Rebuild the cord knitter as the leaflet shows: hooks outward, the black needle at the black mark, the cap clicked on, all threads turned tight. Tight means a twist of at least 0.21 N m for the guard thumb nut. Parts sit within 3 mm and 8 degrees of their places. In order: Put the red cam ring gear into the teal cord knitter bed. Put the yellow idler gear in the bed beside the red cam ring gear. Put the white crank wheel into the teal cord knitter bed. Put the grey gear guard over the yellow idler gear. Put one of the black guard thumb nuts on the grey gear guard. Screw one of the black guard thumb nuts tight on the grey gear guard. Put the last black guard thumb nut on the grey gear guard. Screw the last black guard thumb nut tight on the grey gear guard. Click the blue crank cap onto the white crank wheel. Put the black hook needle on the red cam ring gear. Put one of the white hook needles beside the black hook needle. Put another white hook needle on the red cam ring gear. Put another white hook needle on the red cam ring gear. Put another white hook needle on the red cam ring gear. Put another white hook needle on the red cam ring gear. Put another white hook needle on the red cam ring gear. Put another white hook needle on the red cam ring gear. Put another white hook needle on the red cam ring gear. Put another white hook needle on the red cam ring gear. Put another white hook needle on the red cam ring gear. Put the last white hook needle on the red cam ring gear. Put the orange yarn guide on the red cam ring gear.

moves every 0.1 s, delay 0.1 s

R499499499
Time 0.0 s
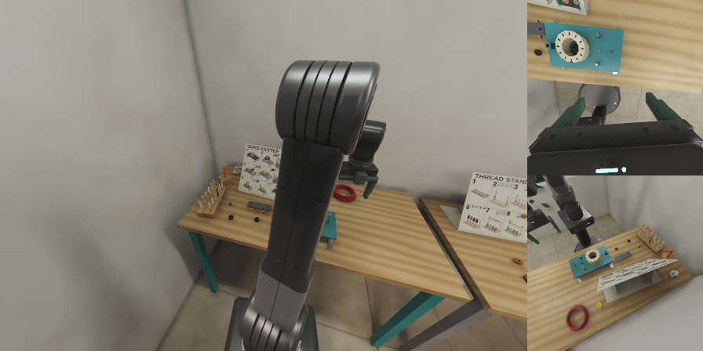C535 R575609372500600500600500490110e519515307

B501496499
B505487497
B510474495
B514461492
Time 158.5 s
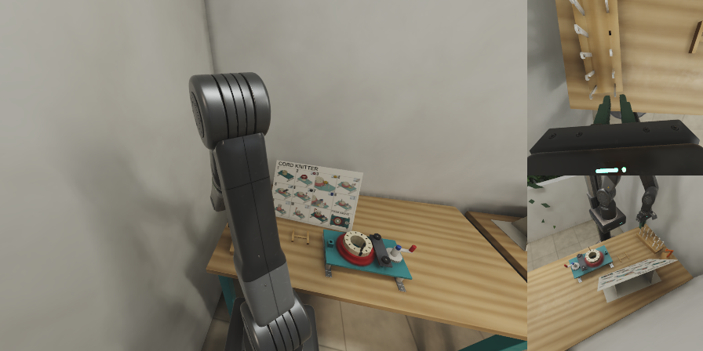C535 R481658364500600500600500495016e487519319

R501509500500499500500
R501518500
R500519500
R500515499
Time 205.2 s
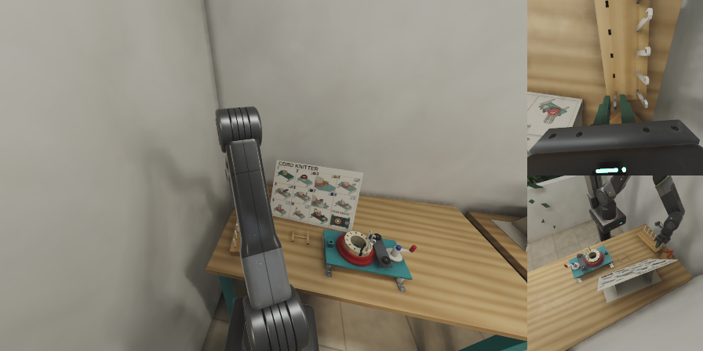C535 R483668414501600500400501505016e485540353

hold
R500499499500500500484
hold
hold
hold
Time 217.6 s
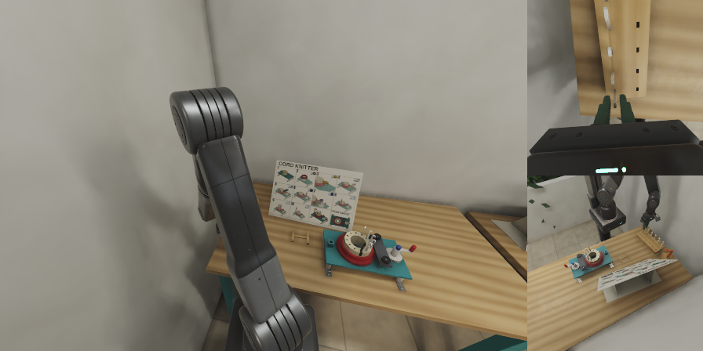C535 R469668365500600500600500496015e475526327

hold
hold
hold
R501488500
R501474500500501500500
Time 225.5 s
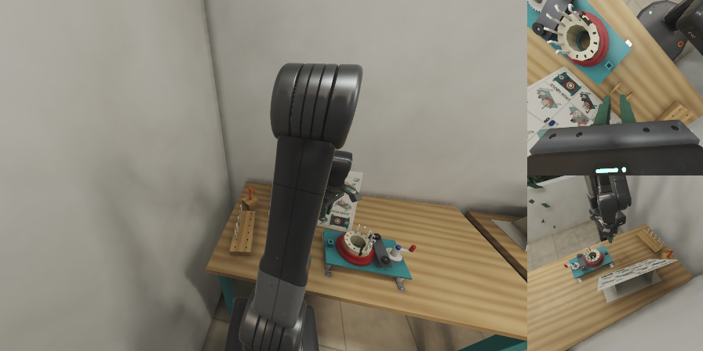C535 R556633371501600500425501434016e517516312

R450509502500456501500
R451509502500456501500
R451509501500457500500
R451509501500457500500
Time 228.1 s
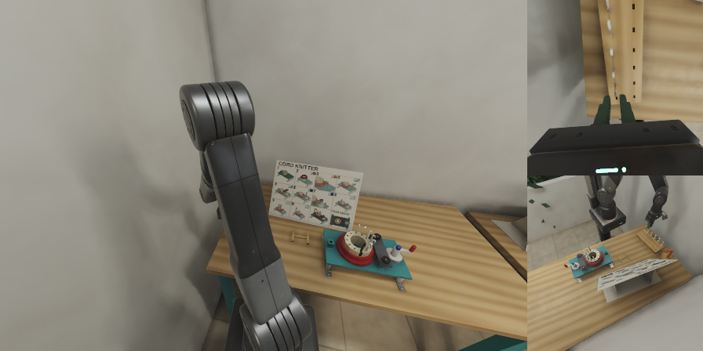C535 R469658375500600500600500496016e481523324

hold
R500509500
R500517501
R501519501
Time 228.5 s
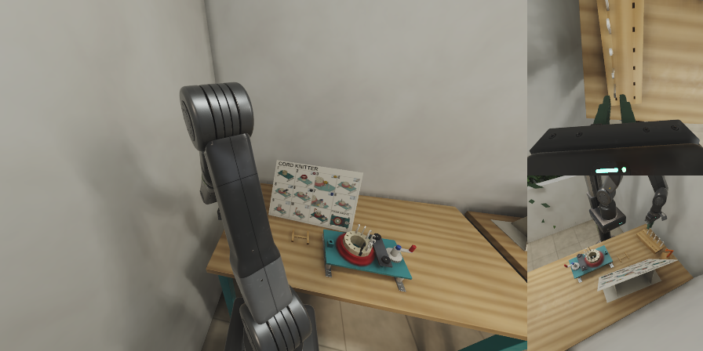C535 R469661375500600500600500496016e480524326

R501514500
R501510499
R500508499
R501506499
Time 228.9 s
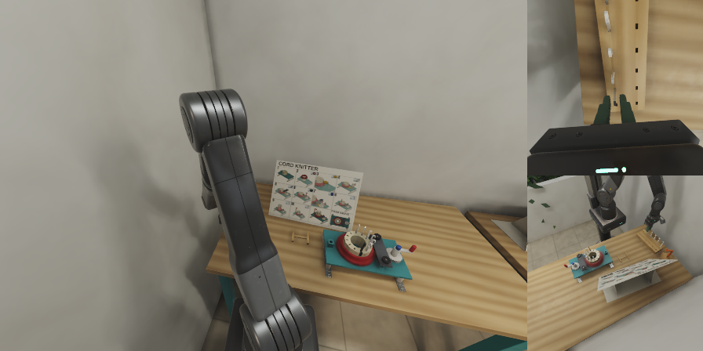C535 R469667375500600500600500496016e477527331

R501504499
hold
hold
R500499500501500500484
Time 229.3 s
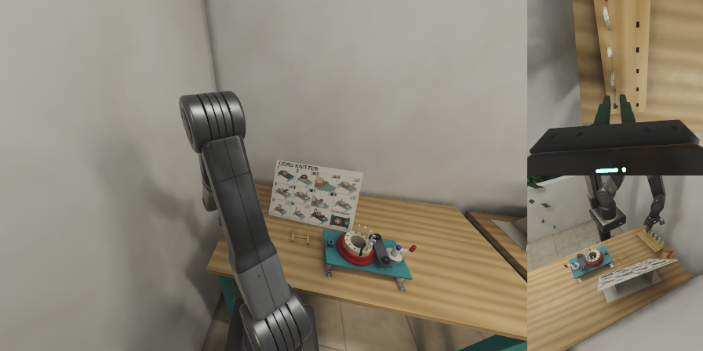C535 R469669375500600500600500496016e476528332

hold
hold
hold
hold
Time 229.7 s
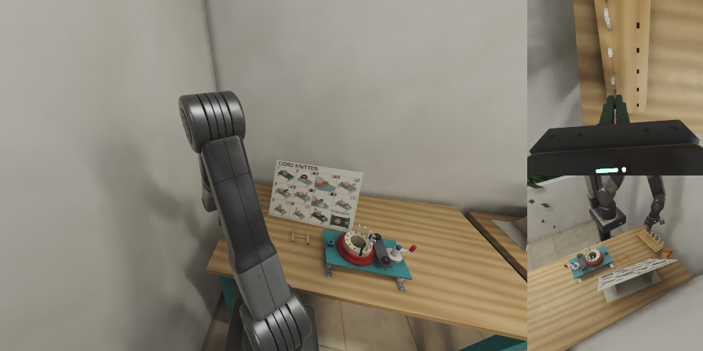C535 R469669375500600501600500496004e476528332

hold
R501488499
R501475499500501500500
R503465498500502500500
R507461499500505500500
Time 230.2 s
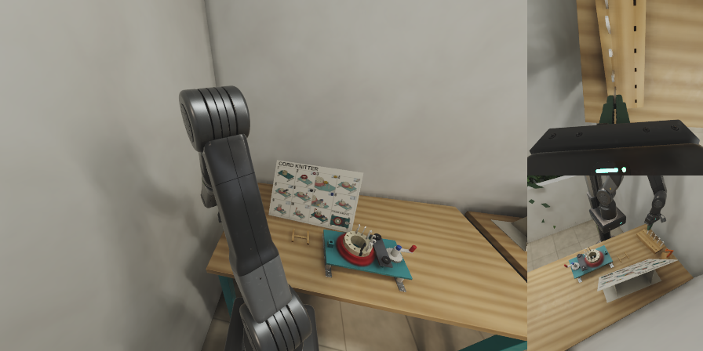C535 R469662375500600501600500495004e478525328

R518459499500510500500
R531461498499515500500
R542469497500521500500
R548477497500526500500
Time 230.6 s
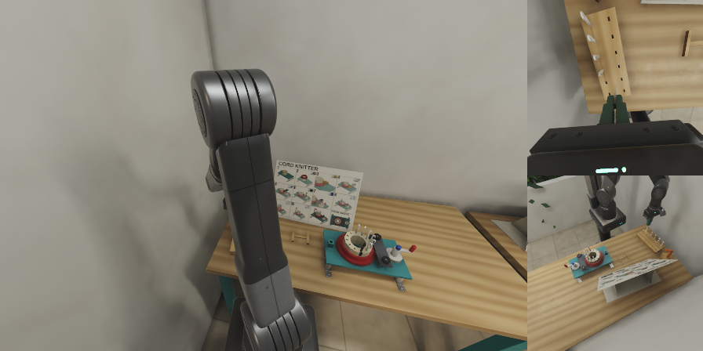C535 R478645375500600500597500478004e489518316

R552484496500530500500
R553488497500533499500
R554491497500536499500
R554493497500539499500
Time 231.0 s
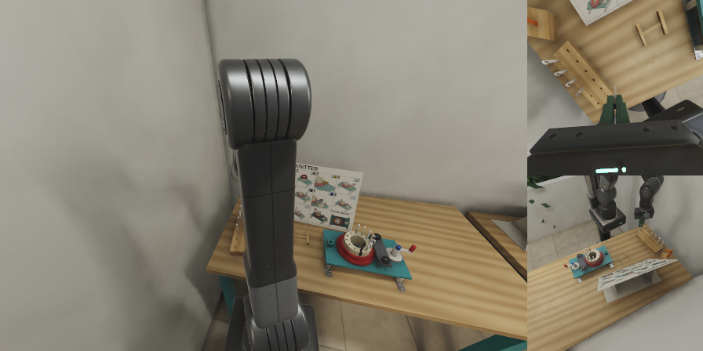C535 R500639374500600501578501437004e499515308

R554495497500540499500
R553495497499540499500
R553495497499541499500
R553495497500541499500
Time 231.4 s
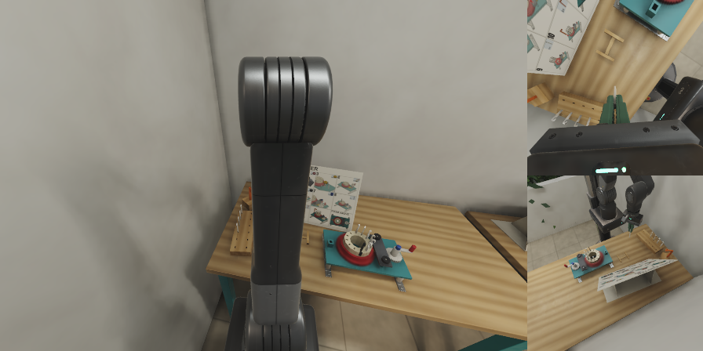C535 R522636372500600500530500405004e505514307

R552496497500541499500
R552495497500541499500
R553495497500540499500
R554495497500539499500
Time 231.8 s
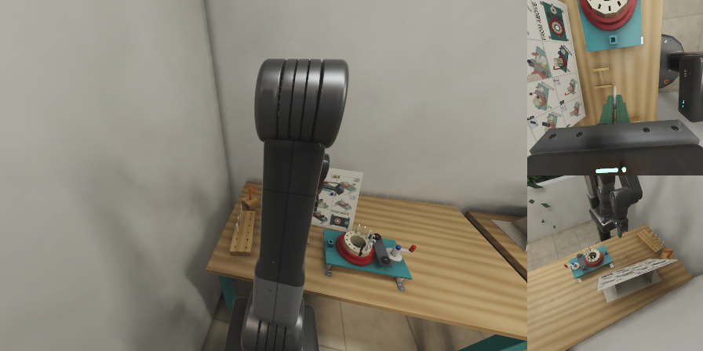C535 R545634371500600500471500404004e511515308

R555496497500538499500
R555497498500536499500
R554499497500534500500
R553502497500531500500
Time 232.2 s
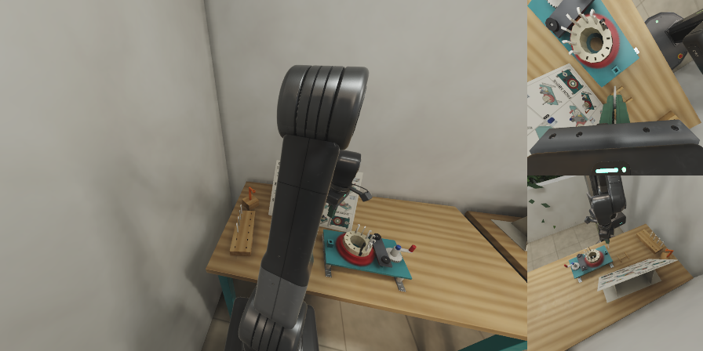C535 R568632370500600500425500433004e519517313

R551507498500526499500
R545512498499520499500
R530516498500513499500
R515517499500508499500
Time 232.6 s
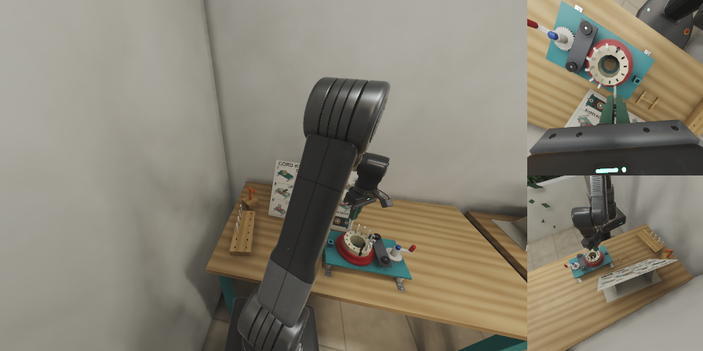C535 R588635369499600499407499463004e530521319

R504510499
R500503500
R499500499
hold
hold
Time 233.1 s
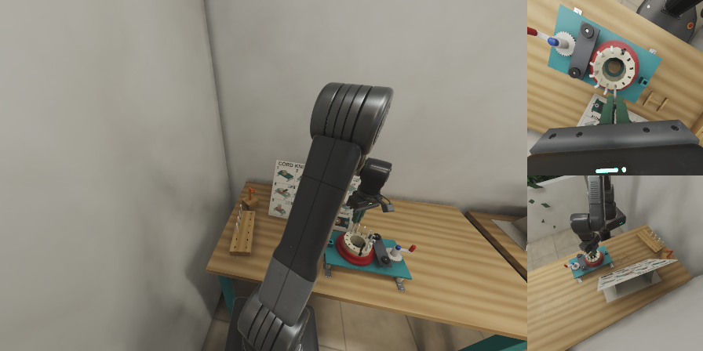C535 R590639369500600499405500468004e534523322

hold
R498499500
R497499500
hold
R498499499
hold
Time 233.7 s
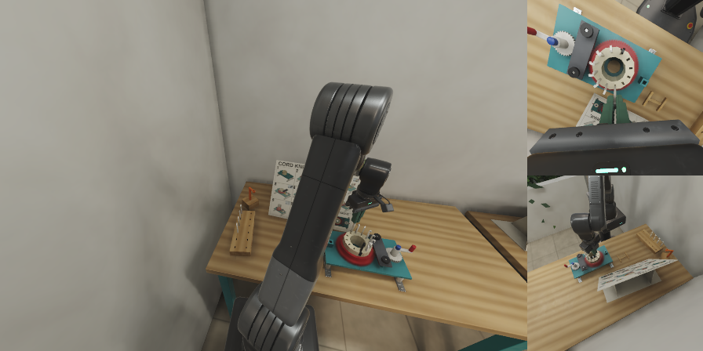C535 R590639369500600499405500468004e534523322

R499499499
hold
R499501499
R499503499
R499505499
R499507499
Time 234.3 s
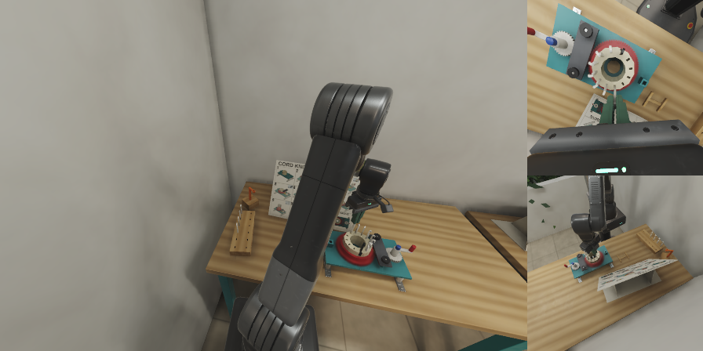C535 R590640369500600499405500468004e534523323

R499510499
R499512500
R499513500
R499513499
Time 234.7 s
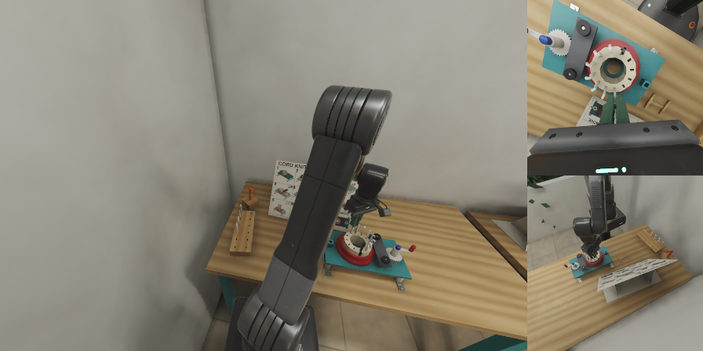C535 R590645369500600499405500468004e536525325

R499513499
R499511499
R499507499
R499503499
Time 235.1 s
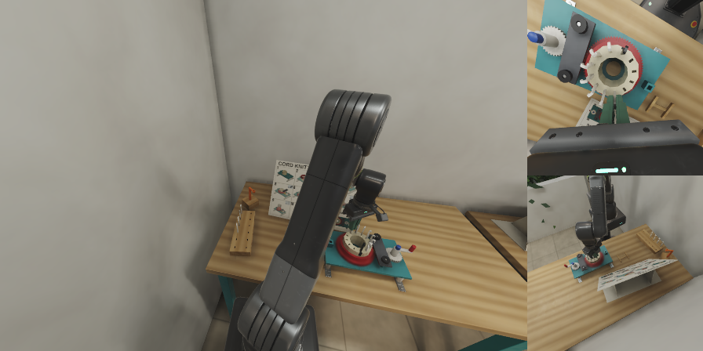C535 R590650369500600499405500468004e538527327

hold
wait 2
R499499499500500500510
R499500499500500500506
hold
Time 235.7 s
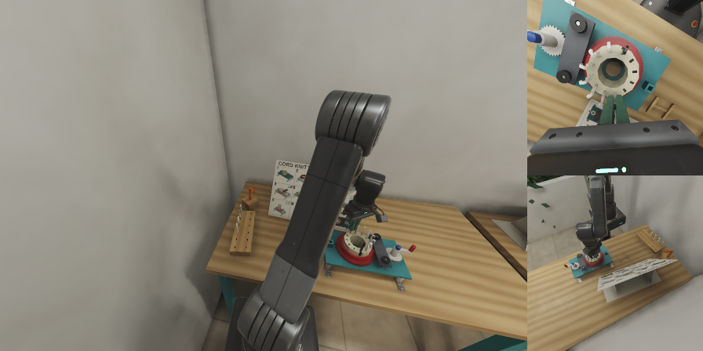C535 R590651369500600499405500468004e538527328

R499499500
hold
hold
R499494499
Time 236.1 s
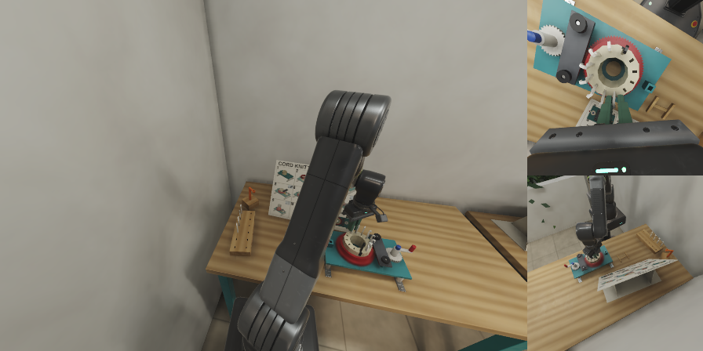C535 R590651369500600499405500468009e538527328

R499482499
R498469499500499500507
R496459499500496500500
R489454501500491500500
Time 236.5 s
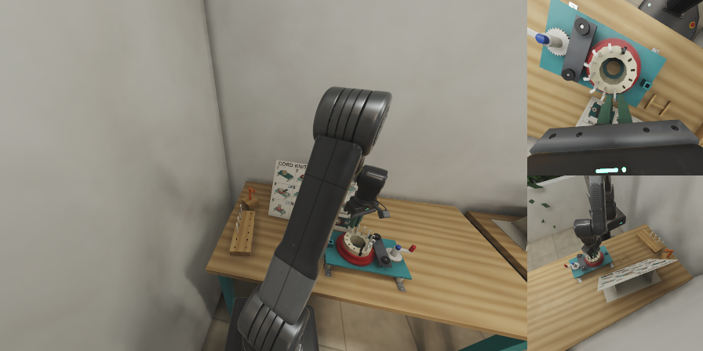C535 R589644369500600499406500467009e535525325

R477454502500487500500
R464462504500482500500
R454475505500476500500
R448488506500471500500
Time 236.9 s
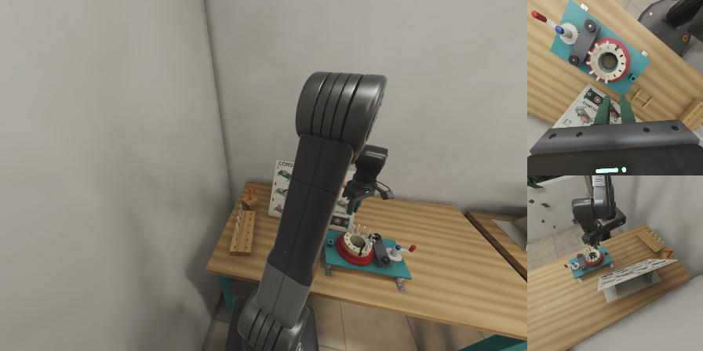C535 R581626370501600500413500450016e525518315

R445499507500467500500
R445507507500465501500
R445512507500463501500
R446514506500461501500
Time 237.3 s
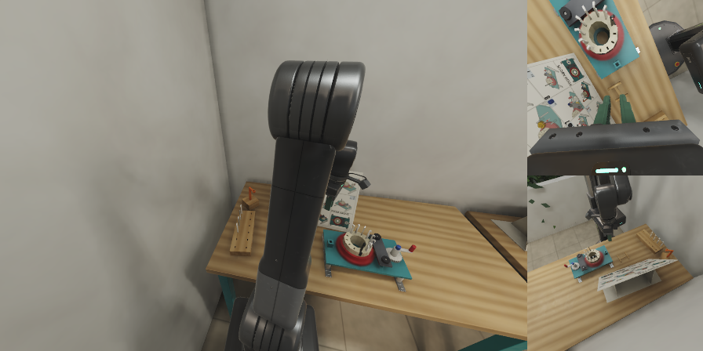C535 R559624373501600500445500416016e515515309

R446515506500460501500
R446515507500459501500
R446514507500458500500
R446514507500458501500
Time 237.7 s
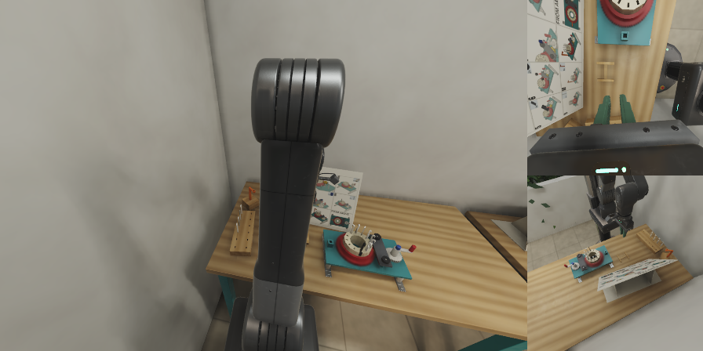C535 R536630376501600500501500400016e509515308

R446515507500459501500
R446515507500460501500
R446515507500460501500
R446515507500462501500
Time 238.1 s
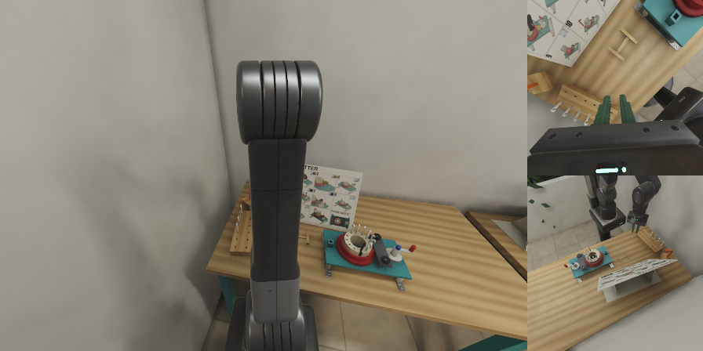C535 R516636379501600500552499414016e503515311

R446516507500464501500
R447517507500467501500
R448519507500470501500
R450523506500473501500
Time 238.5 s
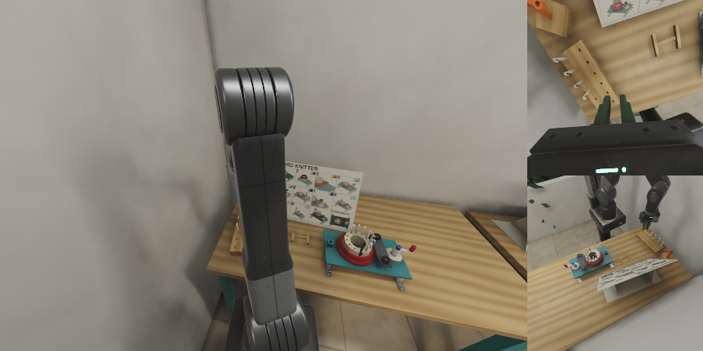C535 R490643382501600500591499459016e494518318

R455527506500478501500
R465527505501484501500
R479525503501490501500
R491518501500495501500
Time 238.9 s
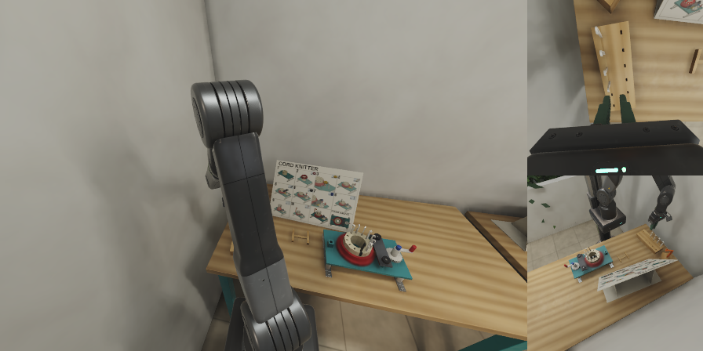C535 R472653384501600500600499491016e483523326

R497509500
hold
hold
R501499499
